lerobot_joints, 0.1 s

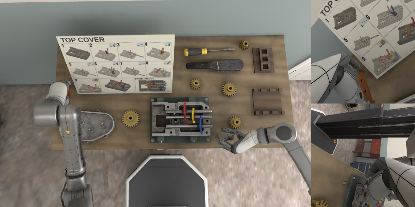R joints -7 49 -18 105 -76 73 23, 365 -208 60, 47 63 -62, -81 59 -2, 11, tips 15 31 135, 16 70 136, 7 47 80, -11 43 71. L joints 4 16 8 116 10 -83 -2, 536 429 65, 1 13 -99, -100 -2 -1, 64, tips 10 5 134, 17 -104 136, 7 -48 68, -11 -45 61. Torso joints 817. Base. Camera 318 53 1051, 18 1 -98, -1 -100 -1
{"right_j1.pos": -7.4, "right_j2.pos": 48.9, "right_j3.pos": -18.4, "right_j4.pos": 104.9, "right_j5.pos": -75.7, "right_j6.pos": 72.6, "right_j7.pos": 22.7, "right_grip.pos": 11, "right_thumb_x.pos": 15.3, "right_thumb_y.pos": 30.9, "right_thumb_z.pos": 134.6, "right_index_x.pos": 16.5, "right_index_y.pos": 69.8, "right_index_z.pos": 135.7, "right_middle_x.pos": 7.0, "right_middle_y.pos": 47.0, "right_middle_z.pos": 80.0, "right_ring_x.pos": -10.7, "right_ring_y.pos": 43.5, "right_ring_z.pos": 71.1, "left_j1.pos": 3.6, "left_j2.pos": 15.7, "left_j3.pos": 8.2, "left_j4.pos": 115.9, "left_j5.pos": 10.4, "left_j6.pos": -82.8, "left_j7.pos": -2.0, "left_grip.pos": 62, "left_thumb_x.pos": 9.5, "left_thumb_y.pos": 4.8, "left_thumb_z.pos": 134.1, "left_index_x.pos": 16.8, "left_index_y.pos": -103.8, "left_index_z.pos": 136.1, "left_middle_x.pos": 7.2, "left_middle_y.pos": -47.7, "left_middle_z.pos": 68.4, "left_ring_x.pos": -11.1, "left_ring_y.pos": -44.9, "left_ring_z.pos": 61.3, "t1.pos": 817.4, "forward.pos": 0.0, "left.pos": 0.0, "turn_left.pos": 0.0}

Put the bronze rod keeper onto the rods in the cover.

{"right_j1.pos": -7.4, "right_j2.pos": 48.9, "right_j3.pos": -18.4, "right_j4.pos": 104.9, "right_j5.pos": -75.7, "right_j6.pos": 72.6, "right_j7.pos": 22.7, "right_grip.pos": 10, "right_thumb_x.pos": 15.0, "right_thumb_y.pos": 31.6, "right_thumb_z.pos": 134.4, "right_index_x.pos": 16.3, "right_index_y.pos": 69.6, "right_index_z.pos": 135.7, "right_middle_x.pos": 6.9, "right_middle_y.pos": 47.1, "right_middle_z.pos": 80.2, "right_ring_x.pos": -10.7, "right_ring_y.pos": 43.3, "right_ring_z.pos": 70.9, "left_j1.pos": 0.5, "left_j2.pos": 19.2, "left_j3.pos": 7.8, "left_j4.pos": 126.1, "left_j5.pos": 21.9, "left_j6.pos": -88.7, "left_j7.pos": -8.6, "left_grip.pos": 47, "left_thumb_x.pos": 8.5, "left_thumb_y.pos": -18.2, "left_thumb_z.pos": 136.1, "left_index_x.pos": 17.2, "left_index_y.pos": -82.0, "left_index_z.pos": 137.6, "left_middle_x.pos": 7.1, "left_middle_y.pos": -47.8, "left_middle_z.pos": 68.1, "left_ring_x.pos": -11.1, "left_ring_y.pos": -46.9, "left_ring_z.pos": 60.3, "t1.pos": 817.4, "forward.pos": 0.0, "left.pos": 0.0, "turn_left.pos": 0.0}
